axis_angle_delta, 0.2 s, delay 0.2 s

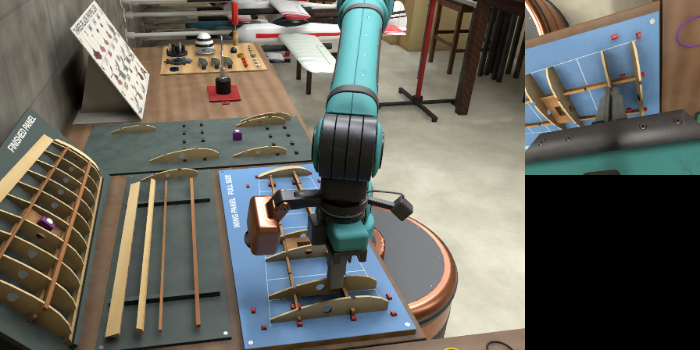R 316 609 31, 0 0 -100, 4 100 0, 2. Camera 536 1162 538, -16 -86 -49, -98 19 0

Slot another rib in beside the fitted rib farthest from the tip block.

position: 0.0 0.0 -0.2; rotation: 0.17 0.98 -0.05 0.2; gripper: 0.0
